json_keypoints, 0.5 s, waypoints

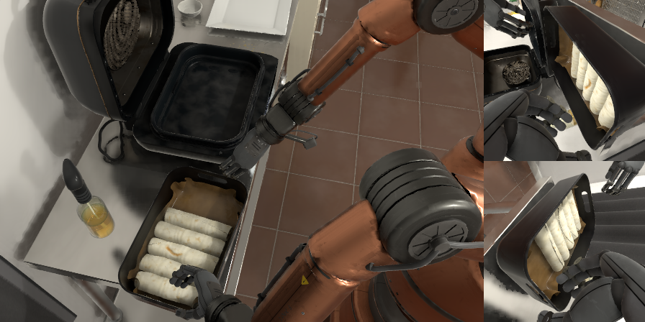R 570 -28 131, 45 -27 -85, 39 92 -9, 36, tips 13 15 104, 18 64 105, 3 64 105, -10 65 102. L 600 284 134, 73 16 -66, -23 97 -3, 37, tips 13 -14 104, 18 -64 105, 3 -64 105, -10 -65 102. Camera 444 487 885, 13 -57 -81, -98 -22 0
{"right": {"points": [515.6, 4.7, 233.1, 559.1, -54.0, 133.8, 580.9, -2.2, 128.8], "thumb": [12.7, 15.2, 104.1], "index": [17.6, 64.2, 105.2], "middle": [3.4, 64.1, 105.2], "ring": [-10.5, 64.5, 102.4]}, "left": {"points": [511.8, 264.5, 213.2, 592.9, 311.2, 132.8, 606.1, 255.9, 134.3], "thumb": [12.7, -14.5, 104.0], "index": [17.6, -64.2, 104.9], "middle": [3.5, -63.7, 104.9], "ring": [-10.5, -64.7, 102.3]}}

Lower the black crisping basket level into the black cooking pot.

{"right": {"points": [508.1, 18.2, 215.6, 567.0, -39.5, 123.9, 578.7, 15.1, 114.5], "thumb": [12.8, 14.8, 104.2], "index": [17.6, 64.3, 105.2], "middle": [3.4, 63.3, 104.4], "ring": [-10.5, 65.0, 102.4]}, "left": {"points": [503.3, 282.7, 189.2, 600.1, 319.7, 122.3, 602.1, 262.7, 118.1], "thumb": [12.8, -14.2, 104.0], "index": [17.6, -64.4, 104.9], "ring": [-10.5, -64.5, 102.3]}}
